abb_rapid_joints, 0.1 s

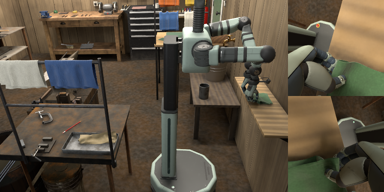R joints 96 12 64 103 63 1 155, 435 -46 924, 56 26 -78, -71 -32 -62, 7, tips 15 32 103, 18 52 103, 3 51 104, -11 50 102. L joints 106 6 50 106 49 -4 163, 433 46 925, 58 -25 -78, 71 -31 63, 9, tips 11 -30 103, 17 -50 103, 4 -52 104, -10 -51 102. Torso joints 841. Base. Camera -79 -1496 1724, -12 87 -47, 99 11 -4
T_ROB_R: MoveAbsJ [96.0,12.2,63.8,102.8,63.5,1.0,154.8], vmax, fine, tool0;
T_ROB_R: g_MoveTo 7.3;
T_ROB_R: Set_thumb [14.6,31.5,102.9];
T_ROB_R: Set_index [17.7,52.1,103.2];
T_ROB_R: Set_middle [3.3,50.7,104.1];
T_ROB_R: Set_ring [-10.7,50.1,101.9];
T_ROB_L: MoveAbsJ [106.2,5.5,49.6,105.7,48.6,-3.9,162.9], vmax, fine, tool0;
T_ROB_L: g_MoveTo 8.7;
T_ROB_L: Set_thumb [10.7,-29.7,102.7];
T_ROB_L: Set_index [17.2,-50.3,103.3];
T_ROB_L: Set_middle [4.0,-51.8,104.1];
T_ROB_L: Set_ring [-10.4,-50.9,102.0];
Set_torso [841.1];
Set_base [0.0,0.0,0.0];

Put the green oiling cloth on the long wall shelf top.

T_ROB_R: MoveAbsJ [96.1,11.8,63.9,102.3,63.8,0.0,154.7], vmax, fine, tool0;
T_ROB_R: g_MoveTo 20.0;
T_ROB_R: Set_thumb [12.6,22.5,103.9];
T_ROB_R: Set_index [17.7,57.1,105.2];
T_ROB_R: Set_middle [3.3,56.7,105.1];
T_ROB_R: Set_ring [-10.7,57.1,101.9];
T_ROB_L: MoveAbsJ [106.3,5.2,49.7,105.1,48.9,-5.0,162.8], vmax, fine, tool0;
T_ROB_L: g_MoveTo 20.9;
T_ROB_L: Set_thumb [12.7,-21.7,104.7];
T_ROB_L: Set_index [17.2,-57.3,105.3];
T_ROB_L: Set_middle [3.0,-56.8,105.1];
T_ROB_L: Set_ring [-10.4,-57.9,102.0];
